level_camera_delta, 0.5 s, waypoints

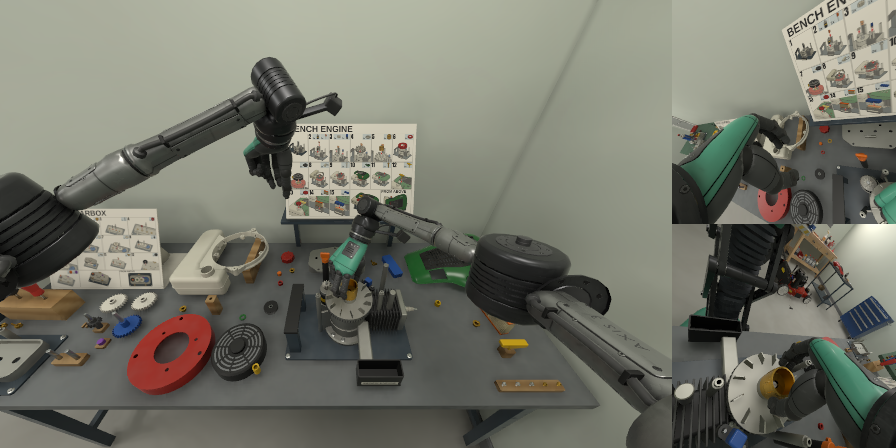R 37 505 394, -1 100 -1, -63 -2 -78, 50, tips 15 14 124, 23 79 126, 7 79 125, -10 40 66, -21 39 59. L -123 230 450, 0 100 1, 56 1 -83, 41, tips 15 -19 124, 24 -75 125, 6 -75 125, -10 -40 66, -22 -39 59. Base. Head 0 35. Camera 701, 0 59 80, 100 0 0

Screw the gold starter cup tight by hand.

R501500501501495498491t500502500i500492500m500492500r500500500l500500500 L500500500500500500501t500500500i500500500m500500500r500500500l500500500 B500500500 E500500
